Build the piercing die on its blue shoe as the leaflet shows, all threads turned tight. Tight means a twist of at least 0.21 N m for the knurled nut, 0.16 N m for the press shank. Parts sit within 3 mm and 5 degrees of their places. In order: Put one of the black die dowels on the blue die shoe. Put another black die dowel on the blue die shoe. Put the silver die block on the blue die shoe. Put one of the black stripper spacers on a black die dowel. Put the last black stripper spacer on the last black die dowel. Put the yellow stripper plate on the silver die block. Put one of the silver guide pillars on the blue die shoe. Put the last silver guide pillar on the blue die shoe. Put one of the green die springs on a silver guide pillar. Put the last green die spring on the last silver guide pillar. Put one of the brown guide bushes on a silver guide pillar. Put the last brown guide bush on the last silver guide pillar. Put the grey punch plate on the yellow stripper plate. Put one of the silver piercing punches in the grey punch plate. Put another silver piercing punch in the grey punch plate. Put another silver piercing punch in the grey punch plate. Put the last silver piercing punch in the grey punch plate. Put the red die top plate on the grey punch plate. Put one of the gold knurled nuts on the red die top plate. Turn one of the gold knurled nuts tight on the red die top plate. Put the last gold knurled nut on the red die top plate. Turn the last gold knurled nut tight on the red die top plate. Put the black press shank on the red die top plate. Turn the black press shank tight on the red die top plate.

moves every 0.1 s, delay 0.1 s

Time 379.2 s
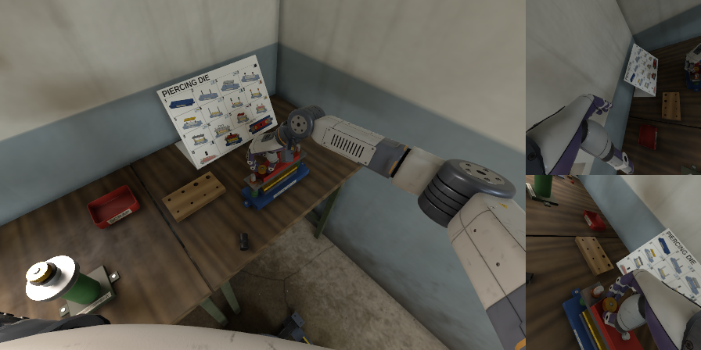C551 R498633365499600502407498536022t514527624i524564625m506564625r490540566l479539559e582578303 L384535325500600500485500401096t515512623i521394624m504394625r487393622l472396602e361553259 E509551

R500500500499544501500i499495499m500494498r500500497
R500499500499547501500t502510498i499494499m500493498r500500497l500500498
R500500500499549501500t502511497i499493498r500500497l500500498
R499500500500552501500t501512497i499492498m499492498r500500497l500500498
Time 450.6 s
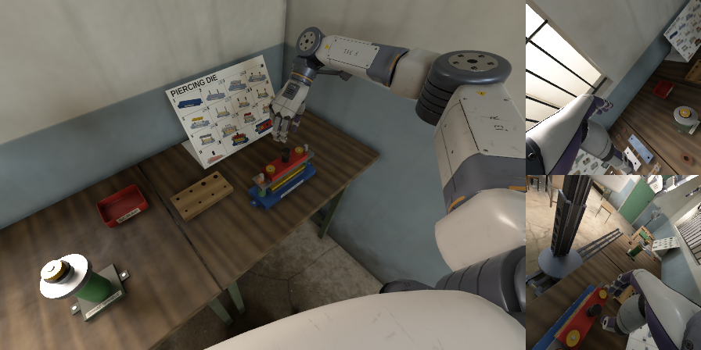C551 R517608376500600500437500423043t515518625i524575626m506576626r490540566l479539560e578550335 L352535257500600500535500406096t515512623i521394624m504394625r487393622l472396602e364553187 E480551

R494501500502497506500
R492501500503496508500e502500499
R490500500503495510500e502499499
R487500501504494513500e502499499
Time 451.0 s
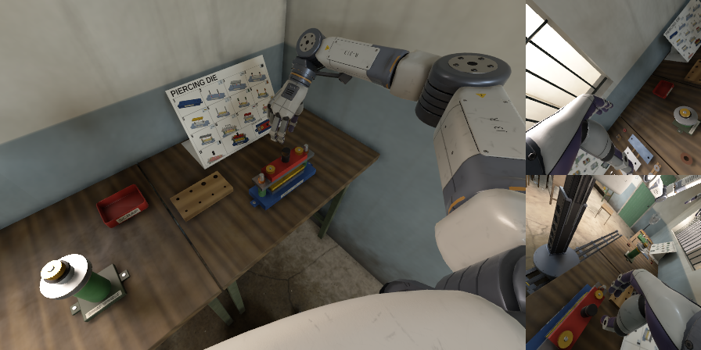C551 R514608376493600502440497420043t515518625i524575626m506576626r490540566l479539560e578550335 L352535257500600500535500406096t515512623i521394624m504394625r487393622l472396602e364553187 E480551

R485499501505493515500e503503499
R483499501507493516500e504504499
R482498502508492518500e504504498
R480497503509492520500e505503499
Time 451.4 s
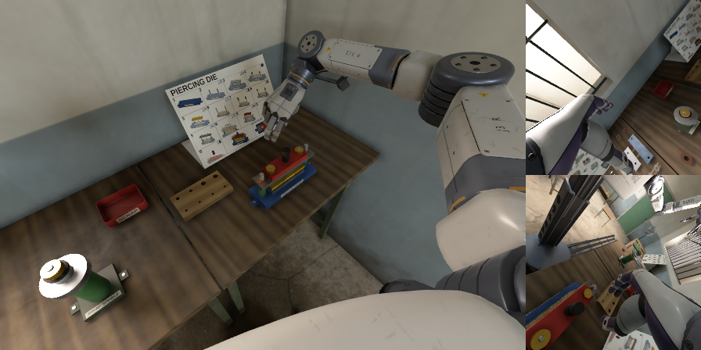C551 R508607377475596507448492415043t515518625i524575626m506576626r490540566l479539560e579550334 L352535257500600500535500406096t515512623i521394624m504394625r487393622l472396602e364553187 E480551

R479496503510492522500e505503499
R478494504512493522500e505503499
R477492506513494523500e505503498
R477490507515495524500e505503499
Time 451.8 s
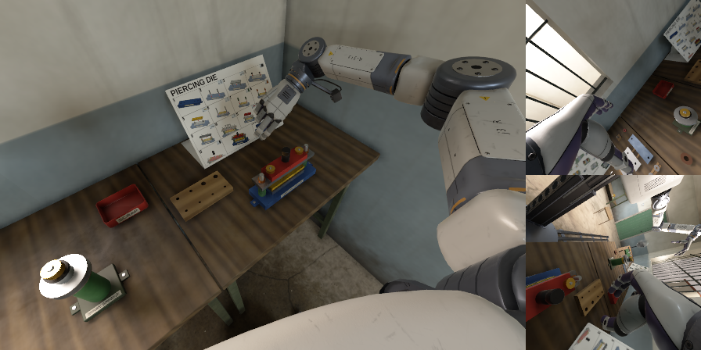C551 R499605378448584515459491409043t515518625i524575626m506576626r490540566l479539560e581552334 L352535257500600500535500406096t515512623i521394624m504394625r487393622l472396602e364553187 E480551

R478489508517496525500e507504497
R479487510519498525500e507505498
R481485513520500524500e507505497
R483484514521501523500e506506497
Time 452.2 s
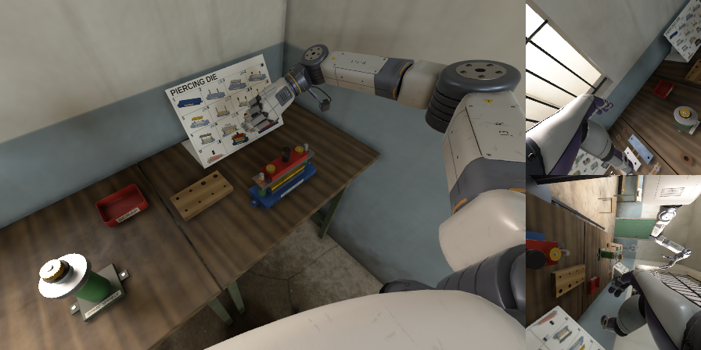C551 R489599382424559527466499406043t515518625i524575626m506576626r490540566l479539560e583553333 L352534257500600500535500406096t515512623i521394624m504394625r487393622l472396602e364553187 E480551

R486483516523503522500e507505497
R490484518524505521500e508505496
R493486520525507519500e508507496
R497485522526509516500e508506496
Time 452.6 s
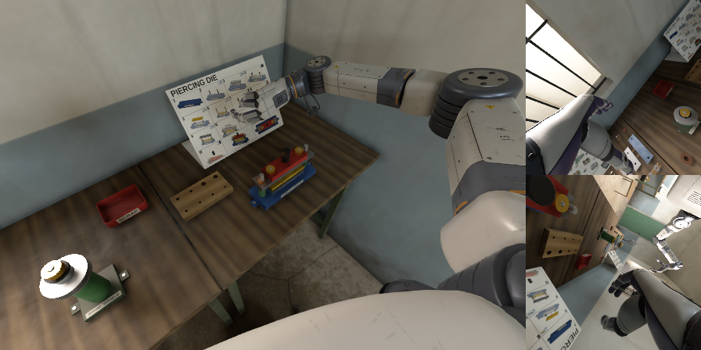C551 R483592389413524542461516409043t515518625i524576626m506576626r490540566l479539560e585555332 L352535257500600500535500406096t515512623i521394624m504394625r487393622l472396602e364553187 E480551

R500488522526511513500e507504496
R504489523526514510500e508502496
R506493524524517507500e509505495
R503501523513521504500e508508495
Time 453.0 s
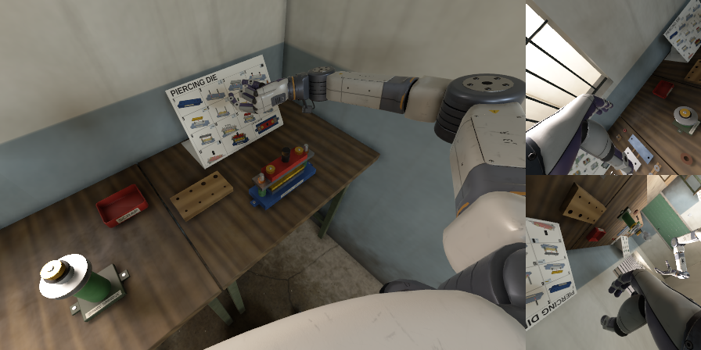C551 R483586398418490557444536425043t515518625i524576626m506576626r490540566l479539560e588557331 L352535257500600500535500406096t515512623i521394624m504394625r487393622l472396602e364553187 E480551

R495508518494525502500e503508498
R489516510477526502500e500505499
R487522501467525503500
R489524495463525504500
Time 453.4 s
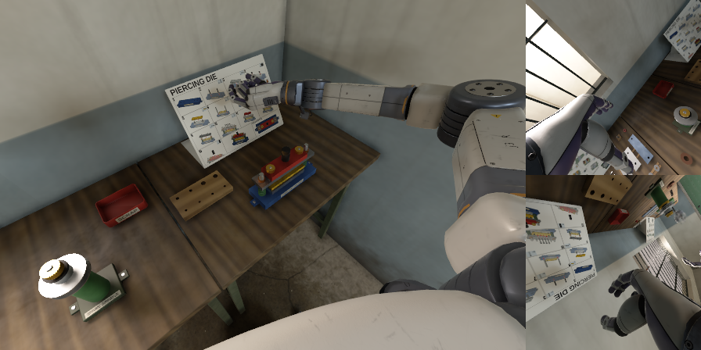C551 R482588406440489579423533446043t515518625i524576626m506576626r490540566l479539560e589559330 L352534257500600500535500406096t515512623i521394624m504394625r487393622l472396602e364552187 E480551

R492526489461525504500
R495528482461525503500e495504502
R498529476462524501500e495503502
R503528476466524499500e495503502
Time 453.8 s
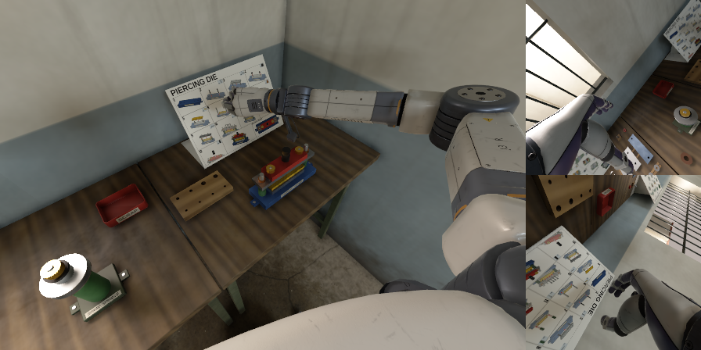C551 R480599403468531589407506464043t515518625i524576626m506576626r490540566l479539560e587561331 L352535257500600500535500406096t515512623i521394624m504394625r487393622l472396602e364553187 E480551

R515528485471524493500e495503502
R531524503478522485500e493502503
R545522517483516477500e493501503
R550519518483509474500e493500503
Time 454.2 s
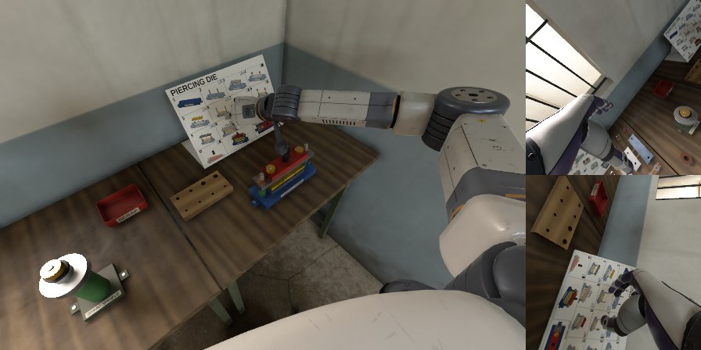C551 R487611397499565576400506494043t515518625i524576626m506576626r490540566l479539560e585562332 L352535257500600500535500406096t515512623i521394624m504394625r487393622l472396602e364553188 E480551

R547516509481503476500e492499504
R540511498478498480500e494497503
R533507489477494484500e494498503
R526502483476490488500e492499504
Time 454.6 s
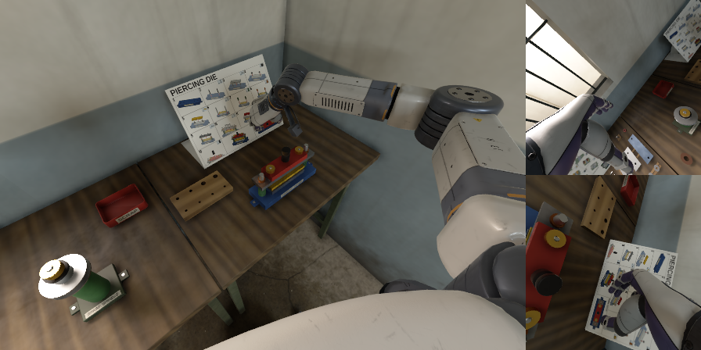C551 R506618400526578557407535495043t515518625i524576626m506576626r490540566l479539560e583562332 L352534257500600500535500406096t515512623i521394624m504394625r487393622l472396602e364553187 E480551

R520499480476487492500e493500503
R515495479476485496500e493500503
R511492478477484500500
R508489479479483503500
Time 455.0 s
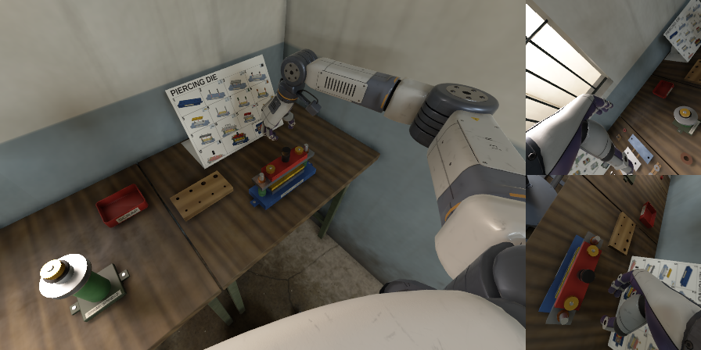C551 R515619392529589535414541468043t515518625i524576626m506576626r490540566l479539560e581562333 L352535257500600500535500406096t515512623i521394624m504394625r487393622l472396602e364553187 E480551

R506486480482483505500
R504486482484484507500
R502486484486486508500
R502486486487487508500
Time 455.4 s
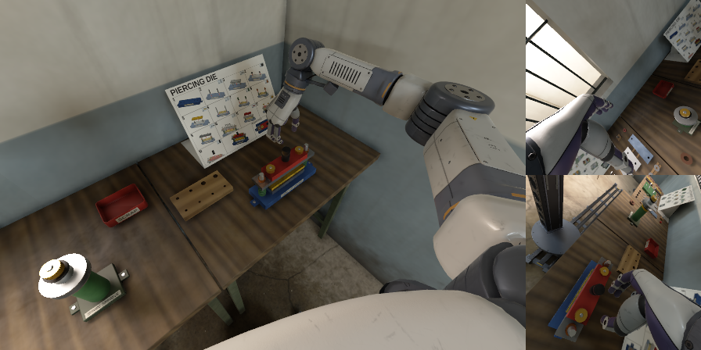C551 R517614383518597517423525441043t515518625i524576626m506576626r490540566l479539560e579562334 L352534257500600500535500406096t515512623i521394624m504394625r487393622l472396602e364552187 E480551

R501487488489488508500
R501489491492490507500
R500491493494492506500e498496501
R500493494495494505500e498497501
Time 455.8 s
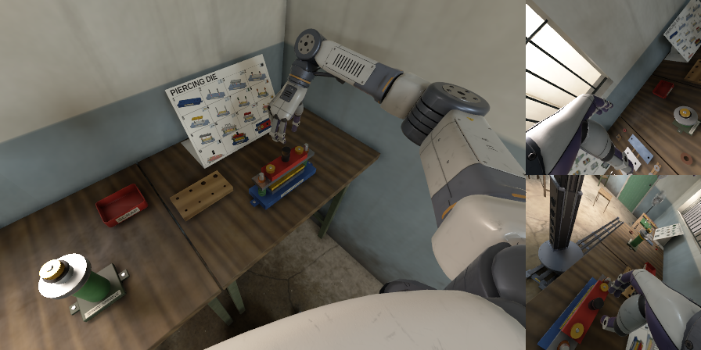C551 R517609378505600505432507427043t515518625i524576626m506576626r490540566l479539560e578562334 L352534257500600500535500406096t515512623i521394624m504394625r487393622l472396602e364553187 E480551

R500495496497496503500
R501498498
hold
R500500500499500500500
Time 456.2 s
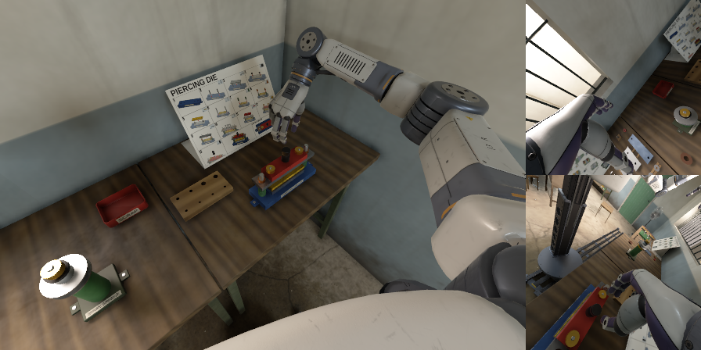C551 R516607376500600501437501423043t515518625i524576626m506576626r490540566l479539560e578562334 L352535257500600500535500406096t515512623i521394624m504394625r487393622l472396602e364553187 E480551

hold
hold
hold
hold
R501512501
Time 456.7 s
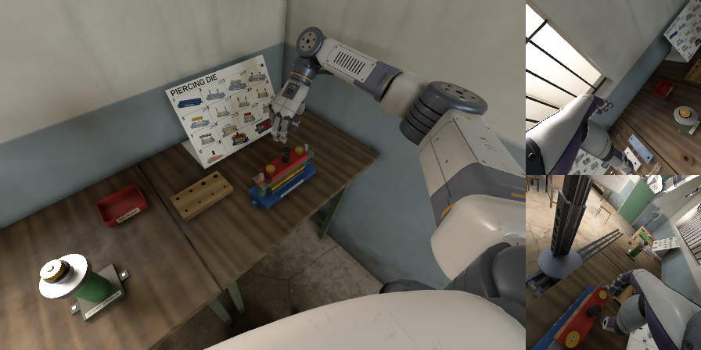C551 R516607376500600500437500423043t515518625i524576626m506576626r490540566l479539560e577562334 L352535257500600500535500406096t515512623i521394624m504394625r487393622l472396602e364553187 E480551

R501524501
R500536500
R500538501
R500535500
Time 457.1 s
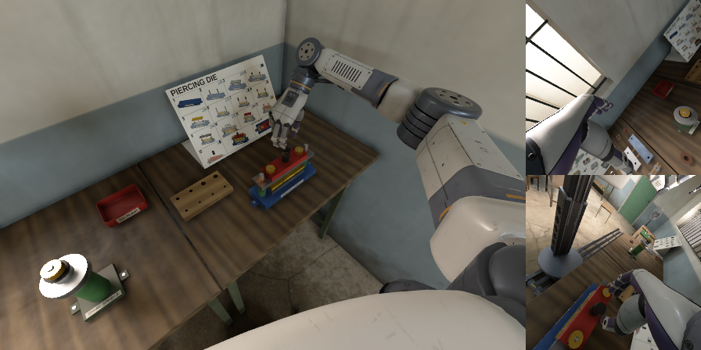C551 R517615376500600500437500423043t515518625i524576626m506576626r490540566l479539560e577566334 L352535257500600500535500406096t515512623i521394624m504394625r487393622l472396602e364553187 E480551

R500528500501500500500
R499522500
R500519500e498505500
R500512500
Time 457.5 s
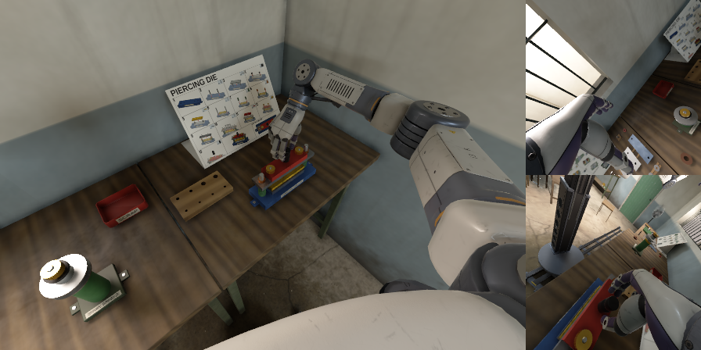C551 R517627376500600500437500423043t515518625i524576626m506576626r490540566l479539560e576571333 L352535257500600500535500406096t515512623i521394624m504394625r487393622l472396602e364553187 E480551

hold
hold
hold
R500500500500501500500t500506500i500495500m500494500
hold
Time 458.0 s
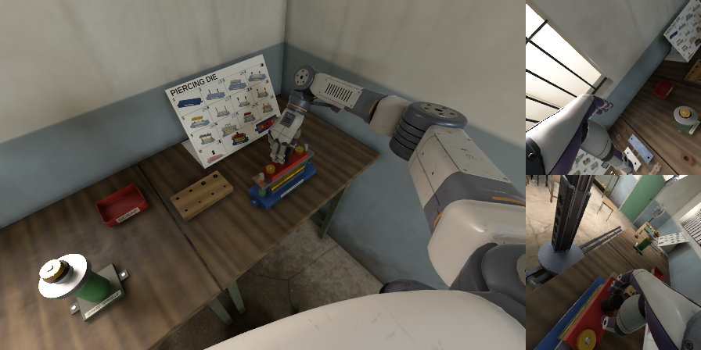C551 R517629376500600500437500423043t515518625i524575626m506576626r490540566l479539560e575571333 L352534257500600500535500406096t515512623i521394624m504394625r487393622l472396602e364553187 E480551

R500501500500502500500t500505500i500494500m500494500
R500500500500502500500t500505500i500494500m500494500
R501500500500502500500t500504500i500494500m500494500
R500500500500502501500t500505500i500494500m500494500
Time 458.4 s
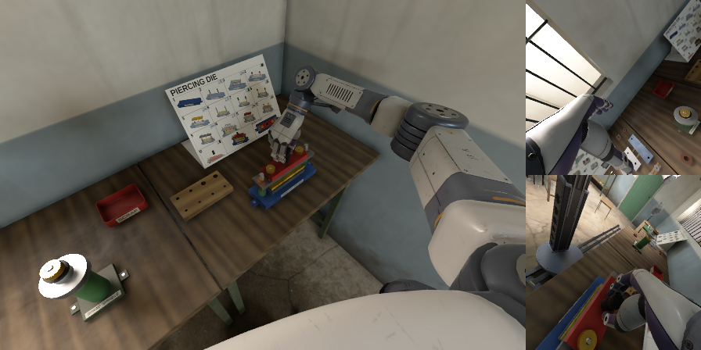C551 R517630376500600500435500424027t515525625i524567626m506567626r490540566l479539560e576571333 L352534257500600500535500406096t515512623i521394624m504394625r487393622l472396602e364553187 E480551

Rt500505500i500494500m500494500
R500500500500503500500t500501500i500498500m500498499
R500500500500510500500t500507498i499497499m500497498r500500499l500500499
R500500500500520500500t501513496i499495498m500495497r500500497l500500497
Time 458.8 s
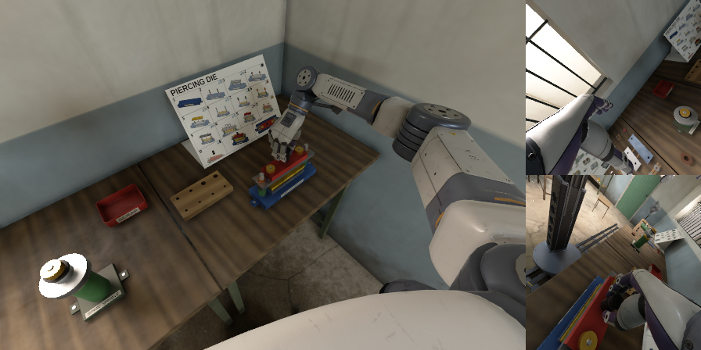C551 R517629376500600500432500427022t515527625i524564626m506564626r490540566l479539560e577571333 L352534257500600500535500406096t515512623i521394624m504394625r487393622l472396602e364553187 E480551

R501500500500536500500t502516495i499493497m500493497l501500497
R501500500500550500500r500500497e546498478
R501500500500557500500t502515496i499492498m499492498r500500497l501501498
R500499499500558501500r500500497l500500498
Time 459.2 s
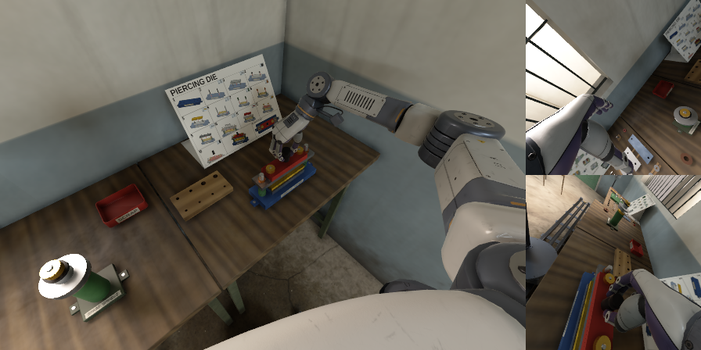C551 R517630376501600500405501469020t515529624i524564625m507563625r490540563l479540557e588572328 L352534257500600500535500406096t515512623i521394624m504394625r487393622l472396602e364553187 E480551

R500499499500553501500m499492497r500500497l500500498e534487480
R500500499500546501500r500500497l500500498
R500500499500541500500
R500500499500541500500t503515496r500501498l500501498e511501491
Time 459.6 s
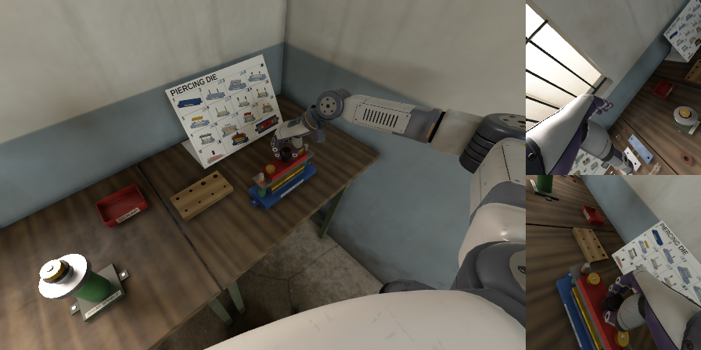C551 R517630376500600500406500535019t514528624i524563626m506562625r490540559l479540554e602568320 L352535257500600500535500406096t515512623i521394624m504394625r487393622l472396602e364553187 E480551

R499500499501541500500e505514492
R499500499501543500500e499526493
R499500499500549500500r499501499l500501498e490533497
R499500500500556500500
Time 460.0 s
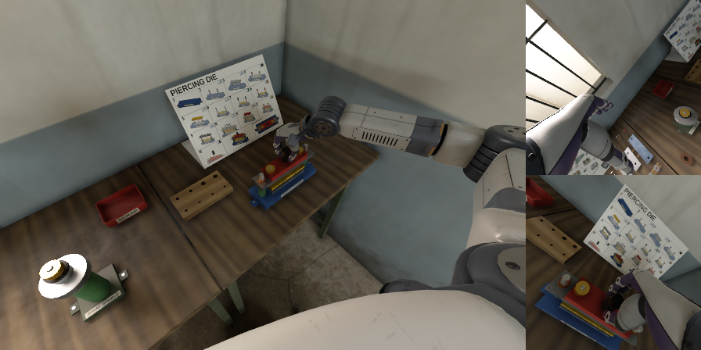C551 R517630376500600500438500579019t514529624i524563626m506563626r490541557l479541552e604571317 L352534257500600500535500406096t515512623i521394624m504394625r487393622l472396602e364553187 E480551

R499500500500560500500
R499499500501559499500t504515496r500501499
R499499500501551499500e461517518
R499499500500539499500
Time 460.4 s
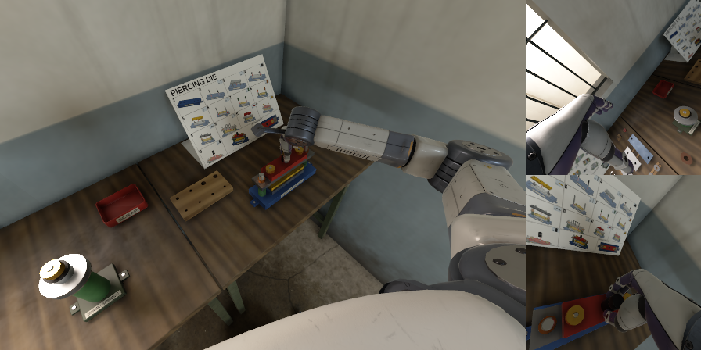C551 R517630376499600500510500600020t515528624i524563626m506563625r490542556l478542551e595582320 L352534257500600500535500406096t515512623i521394624m504394625r487393622l472396602e364553187 E480551

R499499500500522499500
R499499500500510499500
hold
hold
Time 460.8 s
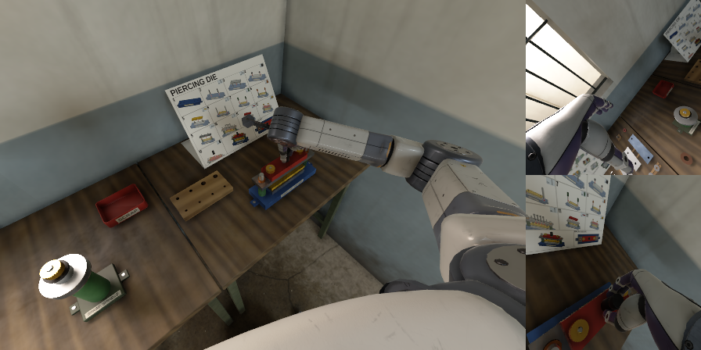C551 R517630376499600501537500593020t515528624i524563626m506563625r490542556l478542551e587585323 L352534257500600500535500406096t515512623i521394624m504394625r487393622l472396602e364553187 E480551

hold
R499499500500496499500t502508498i499496499m500496499
R499500500500491500500t500501500i500500501m500499500e508493499
R499500500500482500500t500498500i500502500m500502500
R499500500499473500500t500496500i500504500m500504500
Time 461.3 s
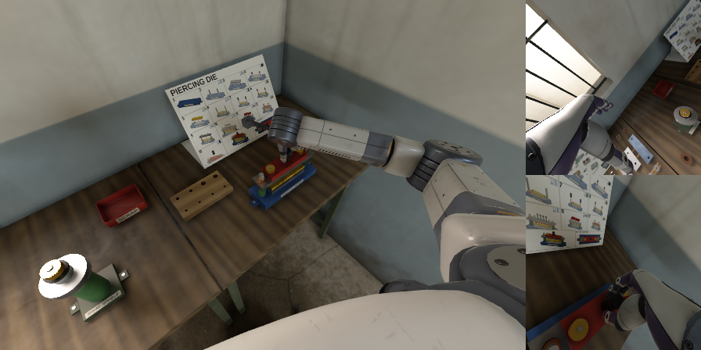C551 R517630376500600501532499595021t515528624i524564626m506563626r490542556l478542551e587585323 L352534257500600500535500406096t515512623i521394624m504394625r487393622l472396602e364553187 E480551

R500501500499459500500t500495499i500507499m500507499r500499502l500499501
R501501500500449500500t500497500i500505499m501506499r500497503l501498505
R502500500501445500500t500499500m501503500r500499506l500499504
R501499499500447500500r500499504l501498504e524476490
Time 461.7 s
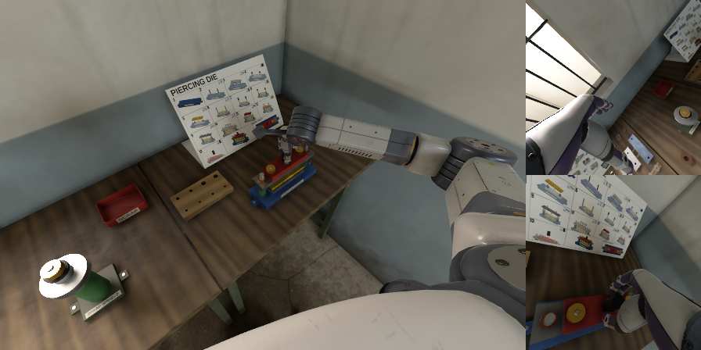C551 R516630376500600500484500599032t515523624i524570625m506570625r490541558l478540552e598580319 L352535257500600500535500406096t515512623i521394624m504394625r487393622l472396602e364553187 E480551

R501499500500451501500r500500503l500499504
R500499501500455501500r500500502l501499504
R500501501500458501500r500500502l500500503
R500500501500458501500r500500502
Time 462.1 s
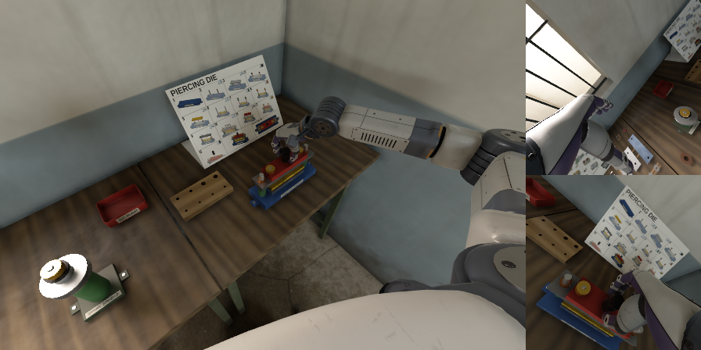C551 R517630376501600500426500568032t515523624i524570625m507570625r490540563l479539558e604573317 L352535257500600500535500406096t515512623i521394624m504394625r487393622l472396602e364553187 E480551

R501500501500457501500r500500502
R500499501500454500500r500500502
R500500500500449500500
R499500500500444500500
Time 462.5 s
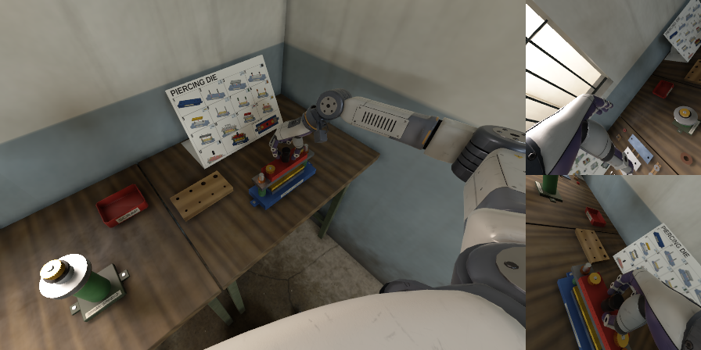C551 R517630377500600500402500518032t515523624i524570625m507570625r490540565l478539559e600574320 L352535257500600500535500406096t515512623i521394624m504394625r487393622l472396602e364553187 E480551

R500501500500442500500e454503527
R499500500500443500500
R500500500500453500500
R500500499500465499500e465492517
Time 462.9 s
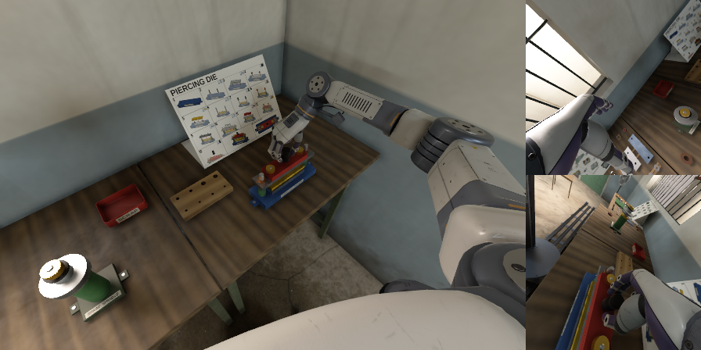C551 R517630376499600501415500447032t515523624i524570625m507570625r490540566l478539560e584575329 L352534257500600500535500406096t515512623i521394624m504394625r487393622l472396602e364553187 E480551

R501500499500481498500
hold
hold
R501500500500500500500
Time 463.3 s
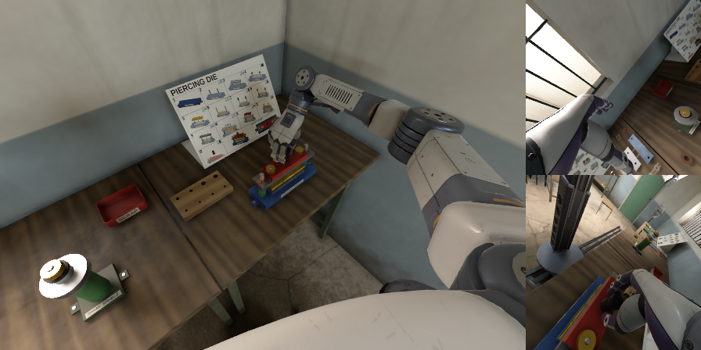C551 R517630376500600500437500423032t515523624i524570625m507570625r490540566l478539560e576573333 L352535257500600500535500406096t515512623i521394624m504394625r487393622l472396602e364553187 E480551

hold
hold
R500501500500501500500t500502500i499499500m500497500
R500501501t500505500i499496500m500495500
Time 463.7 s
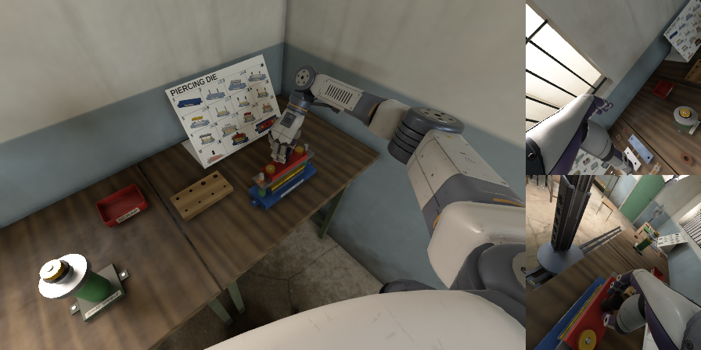C551 R517630376500600500437500423032t515523624i524570625m507570625r490540566l478539560e575573333 L352535257500600500535500406096t515512623i521394624m504394625r487393622l472396602e364553187 E480551

R500501501500502500500m500494499
R500500500500502500500t500504500i500496500m500494499
R500500500500502500500t500501500i500496500m500495500
R500500500500503500500t500499500m500501500
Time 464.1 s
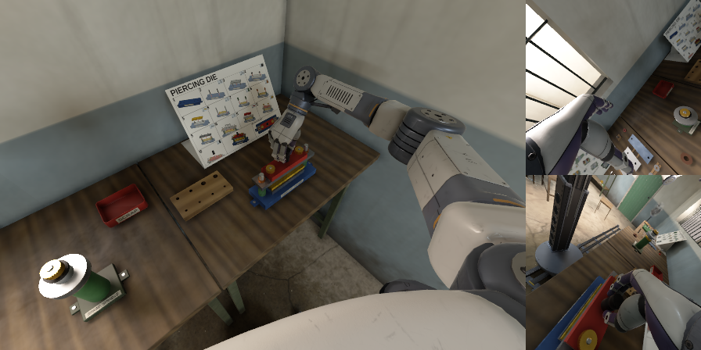C551 R517630376500600500435500424023t515527624i523566625m507564625r490540566l478539560e576573333 L352535257500600500535500406096t515512623i521394624m504394625r487393622l472396602e364553187 E480551

R500500500500511500500t500501500i500501500m500499500
R500500500500521500500t501507499i500499500m500497499r500500499
R501500500500537500500t501512497i500497499m499494498r500500497l501500497
R501500500500550500500i500496499
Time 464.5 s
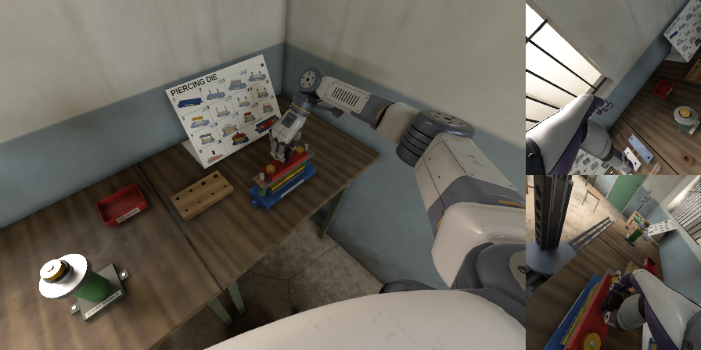C551 R517630377500600500422500438022t514528624i524565625m507563625r490540565l478539559e580574331 L352535257500600500535500406096t515512623i521394624m504394625r487393622l472396602e364553187 E480551

R501500499500558500500t502512497i499495499m500495498r500500497e550495474
R500500499500558501500t503513496i499494498m500494497r500500497l501501497
R500500499500553501500r500500497
R499499499500547501500t503512497m500494498r500500497l500500498
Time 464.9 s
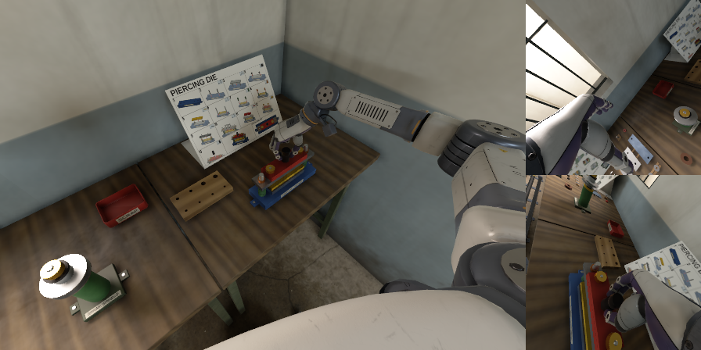C551 R517630377501600500400501506019t514529624i524565625m506563625r490540561l479540555e596573323 L352535257500600500535500406096t515512623i521394624m504394625r487393622l472396602e364553187 E480551

R499499498500543501500r500501497l500500498
R498500498500542501500e511503490
R499500498500543500500
R498500499500545500500t504513497r500501498l500501498
